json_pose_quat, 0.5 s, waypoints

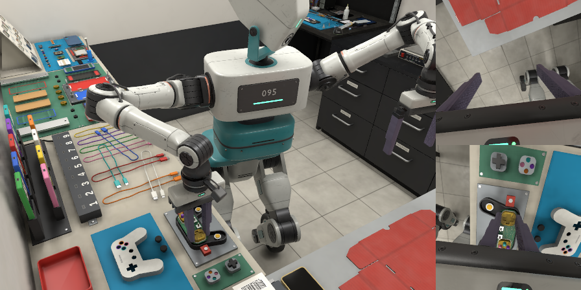R 458 -310 44, 0 0 -100, 22 -98 0, 32. L 429 313 175, 0 0 -100, 0 -100 0, 128. Base. Camera 1082 -444 766, -78 23 -57, 28 96 0
{"right": {"position": [0.458, -0.310, 0.044], "rotation": [0.002, 0.994, 0.111, 0.001], "gripper": 0.032}, "left": {"position": [0.429, 0.313, 0.175], "rotation": [0.000, -1.000, 0.000, 0.000], "gripper": 0.128}, "base": [0.000, 0.000, 0.000]}

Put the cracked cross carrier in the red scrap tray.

{"right": {"position": [0.458, -0.310, 0.068], "rotation": [-0.001, 0.993, 0.114, -0.001], "gripper": 0.027}}
